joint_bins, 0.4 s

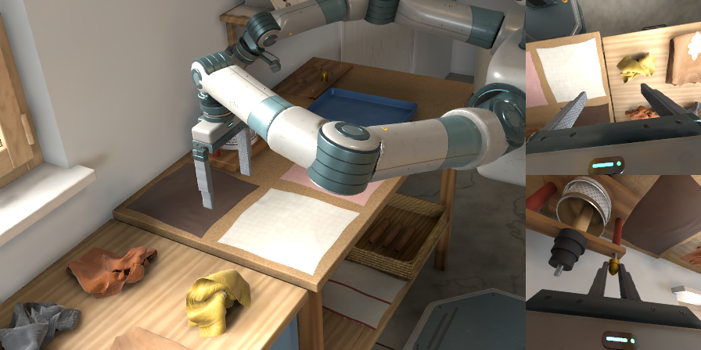R joints 105 -8 -103 55 -100 59 -128, 834 182 212, 62 20 -76, -31 95 0, 24. L joints 138 69 -126 96 107 -97 23, 529 533 227, 0 0 -100, 0 100 0, 128. Torso joints 600. Base. Camera -192 1446 990, 48 -69 -54, -85 -53 -7

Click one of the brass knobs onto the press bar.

125 126 127 124 128 127 126 2 127 127 128 127 128 128 127 255 128 128 128 128
